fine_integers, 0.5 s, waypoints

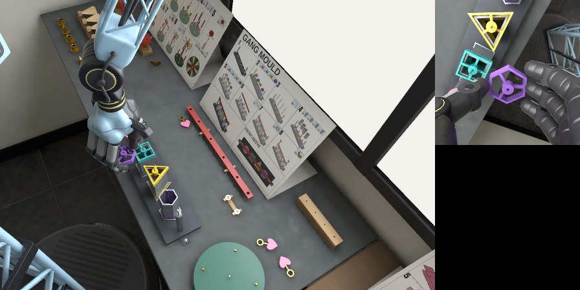R 256 -206 166, -5 1 -100, -93 36 5, 48, tips 0 -36 176, 30 31 178, 0 35 179, -30 32 178. Camera -172 -514 905, 57 9 -82, 23 -97 6
25634,-20618,16612,17513,-25648,-573,4803,0,-3619,17641,3034,3091,17813,0,3514,17868,-3034,3168,17781

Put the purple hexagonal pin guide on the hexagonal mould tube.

21612,-31780,17198,11559,-28868,-761,3266,0,-3399,17585,3034,3032,17818,0,3214,17827,-3034,3148,17770
